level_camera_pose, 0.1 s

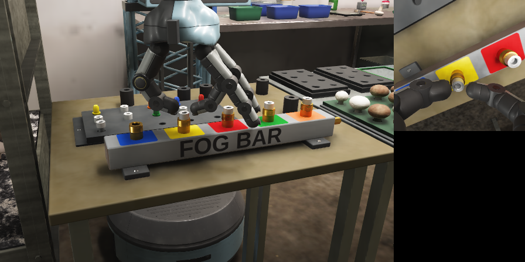R -18 207 573, 3 100 0, 99 -3 -17, 18, tips 0 -22 158, 30 110 168, 0 19 161, -30 111 168. Camera 293, 0 39 92, 100 0 0
R495552393503600500599497483018t500500500i500500500m500500500r500500500

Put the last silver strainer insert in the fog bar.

R495552393503600500599497483020t500499500i500511492m500501499r500512491
